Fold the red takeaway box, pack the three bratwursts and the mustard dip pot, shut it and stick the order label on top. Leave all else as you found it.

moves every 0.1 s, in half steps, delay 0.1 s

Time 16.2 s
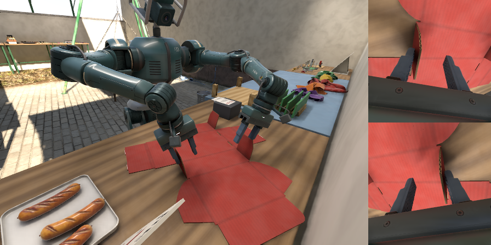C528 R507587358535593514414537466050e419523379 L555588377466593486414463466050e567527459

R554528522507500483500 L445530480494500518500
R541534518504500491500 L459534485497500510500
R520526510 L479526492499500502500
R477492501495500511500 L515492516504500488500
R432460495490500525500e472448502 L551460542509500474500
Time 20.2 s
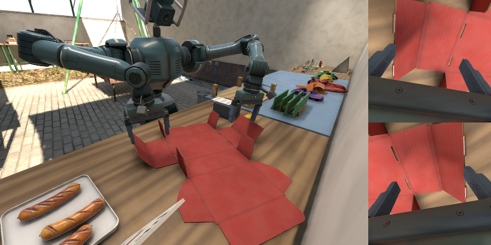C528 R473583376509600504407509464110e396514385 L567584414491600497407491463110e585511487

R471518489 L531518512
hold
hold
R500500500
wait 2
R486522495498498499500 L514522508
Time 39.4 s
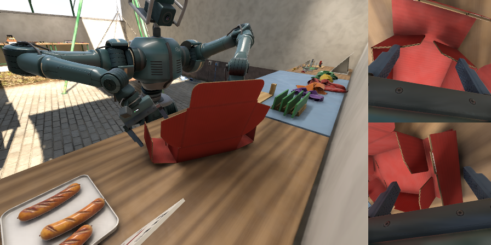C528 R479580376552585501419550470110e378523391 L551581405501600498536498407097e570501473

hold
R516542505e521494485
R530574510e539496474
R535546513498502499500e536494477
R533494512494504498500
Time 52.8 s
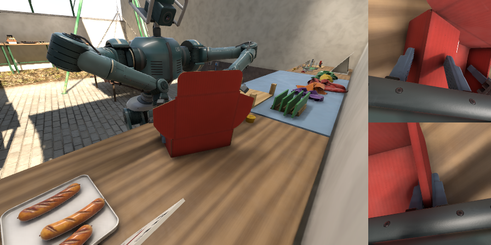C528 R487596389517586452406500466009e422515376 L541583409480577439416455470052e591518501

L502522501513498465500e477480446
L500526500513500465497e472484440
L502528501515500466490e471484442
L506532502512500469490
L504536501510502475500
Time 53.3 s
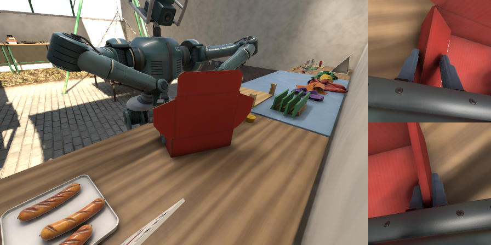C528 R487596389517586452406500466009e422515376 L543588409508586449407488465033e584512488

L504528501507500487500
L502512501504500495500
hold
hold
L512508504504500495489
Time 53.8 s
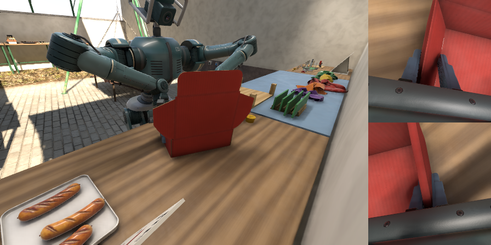C528 R487596389517586452406500466009e422515376 L543592409518586453406501466030e581512482

L520514507505500489482
L521518508507500483500
L518518506506498482500
L512522504
L509530501
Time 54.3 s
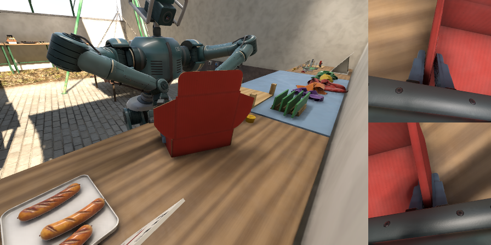C528 R487596389517586453406500466009e422515376 L546594410525586455406509466016e580512480

L506542502505500496500
R497506498497500500527 L504548501505500496496
L504550501
R498502496 L504554498501500498510
R500500497
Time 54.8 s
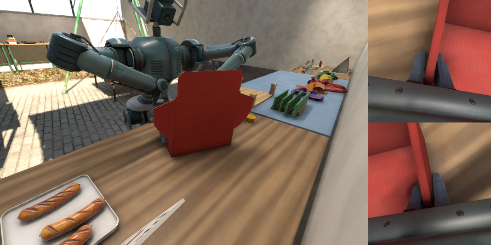C528 R487596389517586452406500466017e422515376 L546597411526587458407512466016e579514478

L502542497496500499516
R504504495502500501500 L504504495500500500500
hold
hold
L501506498
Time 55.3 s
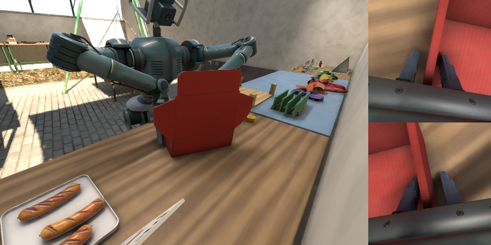C528 R487596388517587453406499466036e421515376 L546598411524589461406511467035e579513478

L500506500495500496488
hold
hold
R500502500 L496502499490500510512
L494496498481498519500
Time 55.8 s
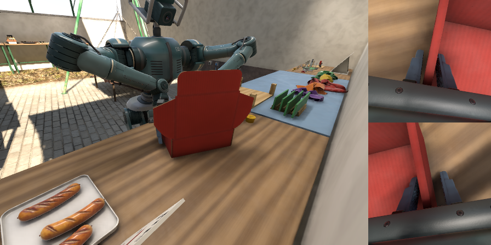C528 R487596388517587453406499466036e422515376 L547598410526588459407512466023e579513478

L496498499485498514500
hold
hold
L500502500
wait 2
R501456498509500501504 L505458504508500503506
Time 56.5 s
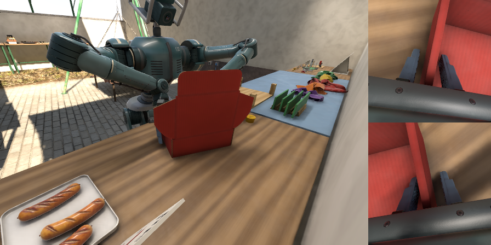C528 R487596388517587453406499466036e422515376 L546597410518586453406501465034e582515483

R501410498516500505505 L507414507516500505500
R489386495522504504500 L508386513521502505500
R473398483522510504500 L512398521524504505500
R451422455516518499500 L543428533517506500500
R435448433507526493500e400508529 L575464547510506497500
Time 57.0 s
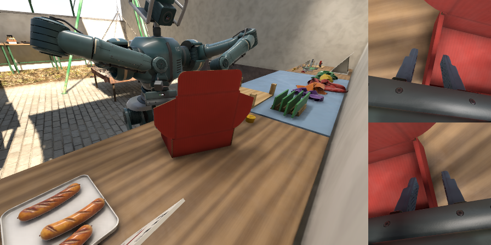C528 R484575387513593465405501469041e409506380 L548577413515593465406502466040e582503489

R427464420504532491500 L595488557
R429472414503536492500 L596496558499498502500e532516600
R432486406505538494500 L595502559495494504500e525522602
R437500403504540495500 L589502557496494505500
R445514398504542498500 L557502537498496503500
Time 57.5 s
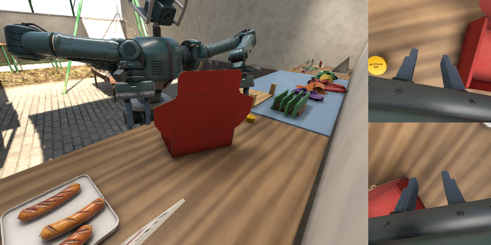C528 R466565366510594468401510498041e385512388 L570572427514593467406502467040e589505513

R451526398504542501500 L521502512
R456536394506546502500
R460540395506548505500e537494480
R468544398505550506500
R474550400507552507500
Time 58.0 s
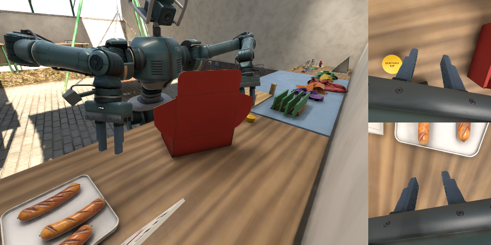C528 R453572339497596472408509538041e387515386 L577573432513593466406500465040e591508521

R474554400506554509500
R478550408506550509500
R490532443502532504500
R500512480499512502500
hold
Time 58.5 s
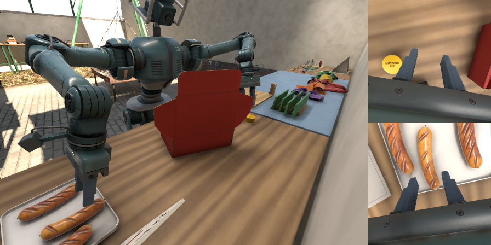C528 R446584316481597483432500573041e405517378 L577573432513593466406500465040e591508521

R503500500
hold
R498504496
R479522485
R463542473502502501500
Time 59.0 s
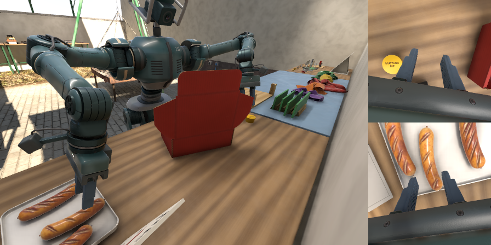C528 R447584315481596482432500573041e406517378 L577573432513593466406500465040e591508521

R466556475
R485554487
R497546498
R499534502
R500518500
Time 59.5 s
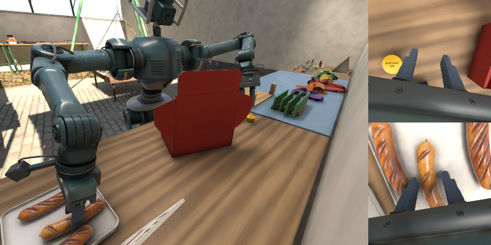C528 R441597311480597483433499574041e407523377 L577573432513593466406500465040e591508521

R500506500
R500504500500500500496
hold
R499504502500500500496
R499504502502500501496
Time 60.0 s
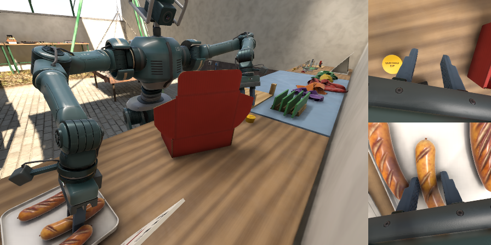C528 R441598311481596482433500574037e407524377 L577573432513593466406500465040e591508521

hold
R499504502502500501496
hold
R498504503500500500496
hold
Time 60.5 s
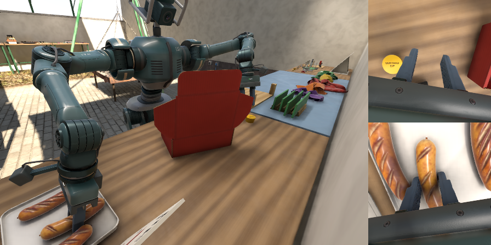C528 R441598311481596482433500574030e407524377 L577573432513593466406500465040e591508521

R497504500
R497504500502500501496
hold
hold
R502454504502498501500
R509406511502494501500e487454508
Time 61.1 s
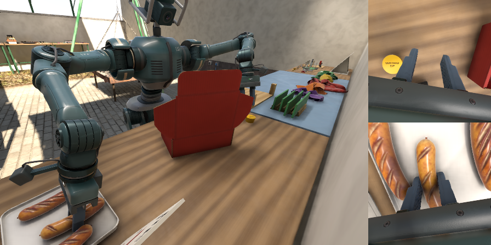C528 R441598311481596482433501574027e407524377 L577573432513593466406500465040e591508521

R522390541499484502506
R529410576499476504500
R532426592499470504500
R534432599500468503500
R535434602500466503500
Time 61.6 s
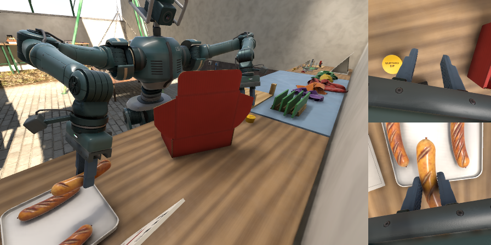C528 R446576324482596478421499562026e397513382 L577573432513593466406500465040e591508521

R536436603499466504500
R542448605501466506500e488474513
R549460610502466504500e503474507
R556474610503466502500e512478501
R560486611503464500500e527476497
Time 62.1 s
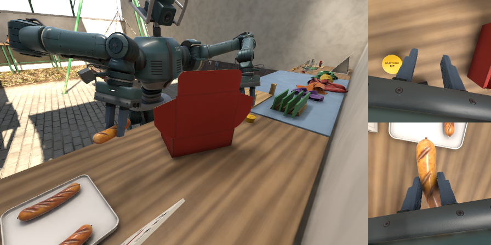C528 R457561352486595473406496535026e392508386 L577573432513593466406500465040e591508521

R565494611504464501500e539472494
R569498609504464501500e551470490
R577512598503462500500e567474487
R586528585504458498500e581482484
R597546568506456495500e587496482
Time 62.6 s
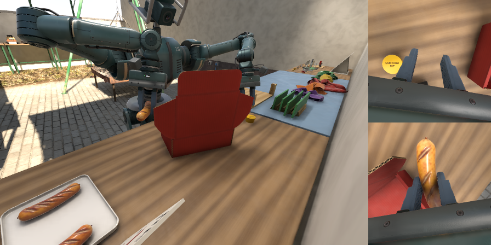C528 R474560379494595471400495502026e403501384 L577573432513593466406500465040e591508521

R598562552506456495500e590510481
R586582538505462494500e583528481
R569598528505470494500e572542483
R541614518504482495500e555552483
R517618507e541558485
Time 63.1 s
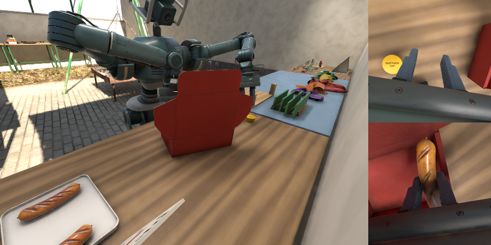C528 R496578392507596475405499468026e424504379 L577573432513593466406500465040e591508521

R503596502e525548489
R502562501
R500530503
hold
hold
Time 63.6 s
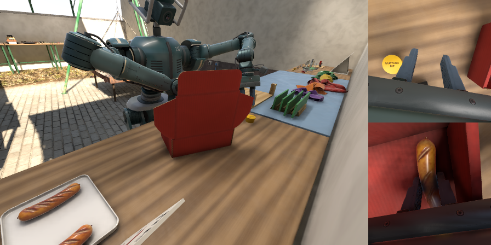C528 R498599393509597476406500465026e431515377 L577573432513593466406500465040e591508521

hold
hold
hold
R502498501
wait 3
R500500500500500500513
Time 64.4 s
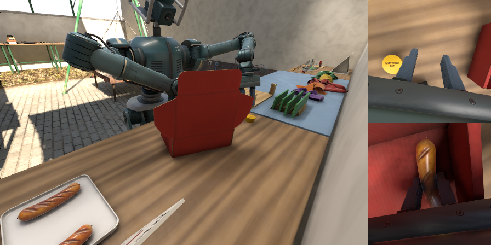C528 R498599393509597476406500465026e431515377 L577573432513593466406500465040e591508521

hold
hold
hold
R500474500
R500426500
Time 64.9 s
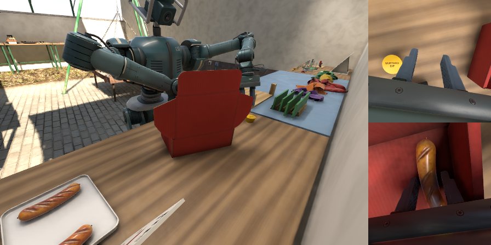C528 R498598393509597476406500465039e431515377 L577573432513593466406500465040e591508521

R495392494500502500500
R482386484502506501500
R459402468503516502500
R436424451504526501500e415476515
R420442440504532501500e404492517
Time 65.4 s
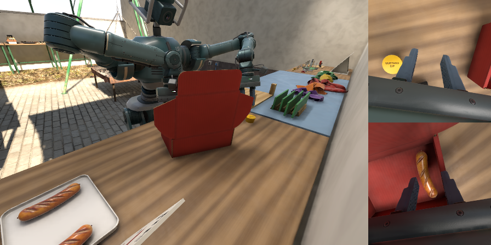C528 R492572388507597476404500473039e420504379 L577573432513593466406500465040e591508521

R412454434506534502500e403506518
R410466430506534502500e407518519
R409480424507534500500e416524520
R409494421506532499500
R412506421506532499500
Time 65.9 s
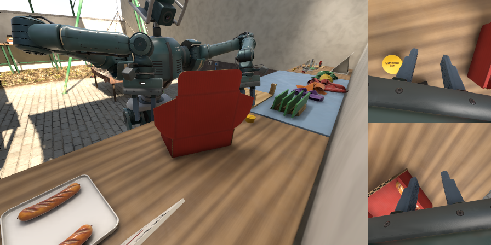C528 R469563370501598481400501503039e396506384 L577573432513593466406500465040e591508521

R414518420506532499500
R417524420507532500500
R418534418508534499500
R423542419510536497500
R428550423510538497500e489516505
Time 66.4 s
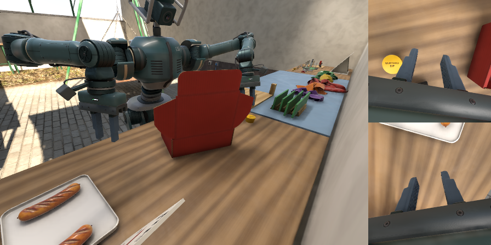C528 R447569349498599489406502533039e381516389 L577573432513593466406500465040e591508521

R430552422510538497500e497510500
R432552421510538497500e506510495
R430554422510538497500e517510487
R446542438507530497500e521504485
R475520470e510502493
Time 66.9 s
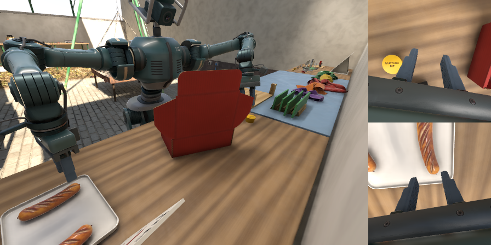C528 R428583328499600500422500563039e382520388 L577573432513593466406500465040e591508521

hold
hold
R500500500500500500500
hold
hold
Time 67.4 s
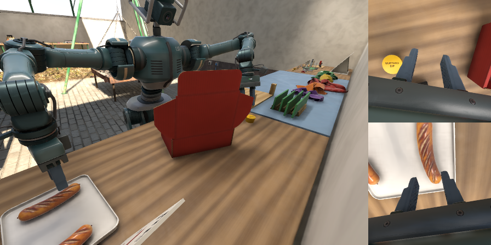C528 R426584326500600500424500565039e383520387 L577573432513593466406500465040e591508521

R484522481500502500500
R469546465
R474560471500502500500
R489556487
R497546498
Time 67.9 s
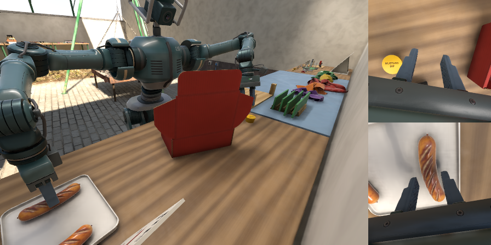C528 R422593321500600500425500566039e385522386 L577573432513593466406500465040e591508521

R500534500
R500518500
hold
R500502500500500500496
hold
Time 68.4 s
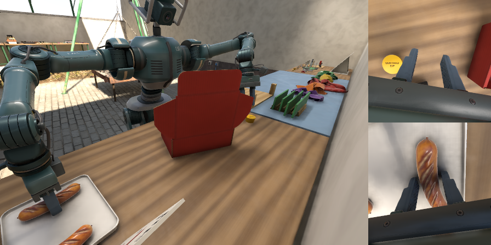C528 R422599321500600500425500566039e387525385 L577573432513593466406500465040e591507521

R500502500500500500496
hold
R499502502502500501496
hold
R499502502500500500496
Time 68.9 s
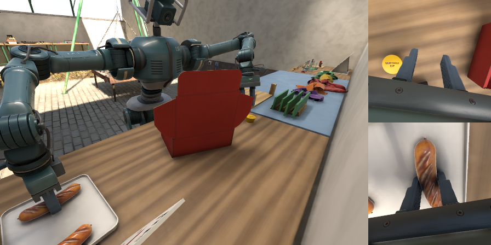C528 R422599321500600500425500566028e387525385 L577573432513593466406500465040e591508521

hold
hold
R500502500502500501496
hold
hold
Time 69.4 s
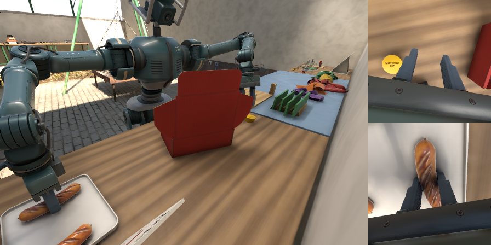C528 R422599321500600500425500566027e387525385 L577573432513593466406500465040e591508521

R503452502
R511406513500496500500
R535394537500488500500
R556416563500480503500e482476514
R569434575500474503500e490474510
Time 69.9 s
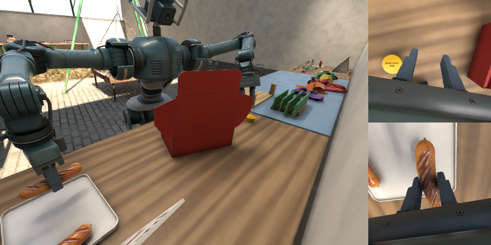C528 R426583327500600500421500562027e383521387 L577573432513593466406500465040e591508521

R572440582502472501500
R574442586502472501500
R575446584502472501500
R578454586503472502500
R580462590502474501500
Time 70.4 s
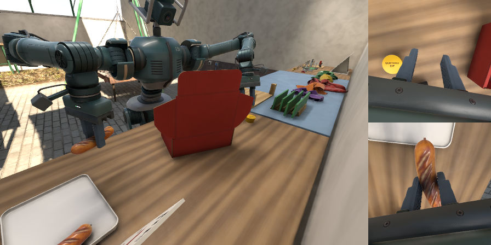C528 R445567348497600500409498541027e382516389 L577573432513593466406500465040e591508521

R582472592502476501500e537468487
R582480592503476500500e542466486
R582482592503474500500e551466485
R583484593501474498500e561466485
R587490588501474498500e572466483
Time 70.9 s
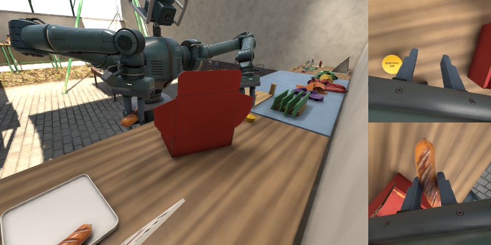C528 R466561372496600500402496518027e393508385 L577573432513593466406500465040e591508521

R592500581501470498500e585470482
R599520567502466497500e599480483
R603536555502462497500e605492485
R606546545502460497500e608506487
R605554539502460494500e609516493
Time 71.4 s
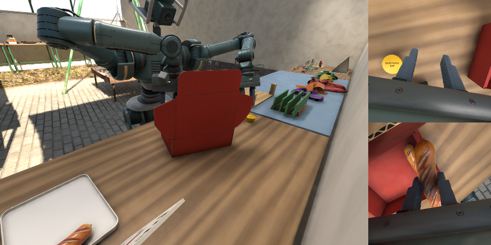C528 R492565391497600500401497488027e416501381 L577573432513593466406500465040e591508521

R588574532502466494500
R568594522501474496500
R539612511500486497500
R515616503
R501592498e515542493
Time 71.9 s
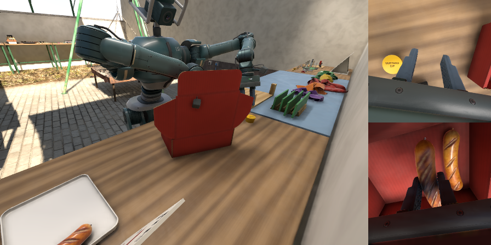C528 R509588397500600500406500466027e439510379 L577573432513593466406500465040e591508521

R498560499e511522498
R500528497500500500500e506510499
hold
hold
hold
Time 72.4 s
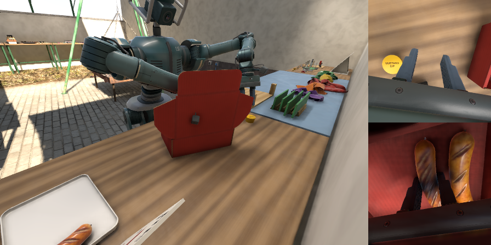C528 R509599397500600500406500466027e442517378 L577573432513593466406500465040e591507521

R500500500500500500512
hold
hold
hold
R500492500
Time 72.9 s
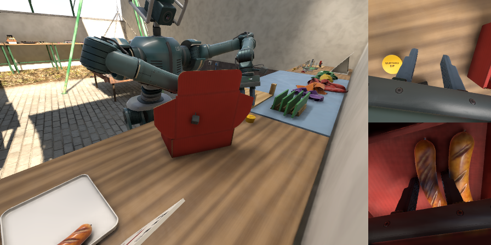C528 R509599397500600500406500466039e442517378 L577573432513593466406500465040e591508521

R500448500
R498402499
R487382493498504499503
R468388486497508500500
R438408473494516501500e425452508
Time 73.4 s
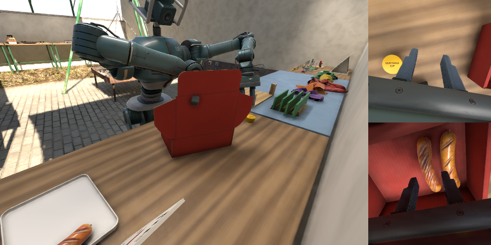C528 R507579396501600499405500467042e437509379 L577573432513593466406500465040e591507521

R414428462490522500500e403462508
R400442457488526499500e389478510
R398452453490526500500e391492514
R403464439490524500500e398504518
R409474424492522501500e408516517
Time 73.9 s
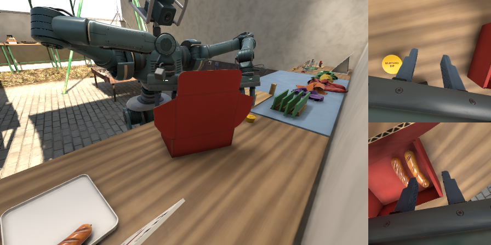C528 R484562386501600491401499487042e412501381 L577573432513593466406500465040e591508521

R420488410492520501500e425524515
R430500399493518503500e445526512
R436508391492516504500e459524509
R438510391492516504500e470520508
R441512390492516504500
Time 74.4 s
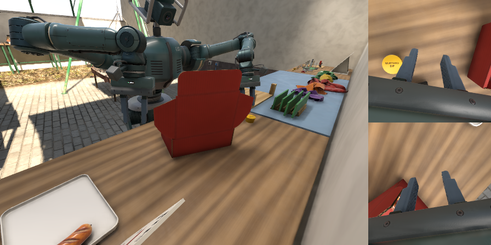C528 R464560360497599484400498504042e393507385 L577573432513593466406500465040e591508521

R444516390490520503500
R453528387486526505500
R465538385483534507500
R476546386479540509500
R482552388477542508500
